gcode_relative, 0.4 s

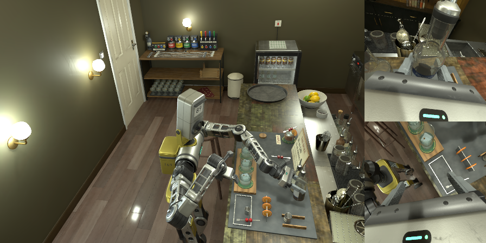R 276 -232 222, 18 46 -87, 94 -35 0, 110. L 663 -165 136, 90 -25 -37, -27 -96 0, 54. Base. Camera 361 -1300 1249, -22 82 -54, 98 20 -8

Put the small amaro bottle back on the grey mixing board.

T2 G91 G1 X-0.2 Y0.3 Z-37.9 A0.0 B0.0 C0.0 S43.3
